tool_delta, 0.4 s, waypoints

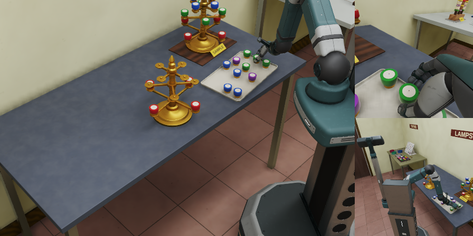R 384 1205 1818, -49 84 22, 42 0 91, 43, tips 15 18 124, 24 75 125, 6 76 125. Base. Camera 1240, 0 66 75, 100 0 0

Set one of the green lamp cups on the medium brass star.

R497500504500500500488t500506500i500494500m500493500 B500500500
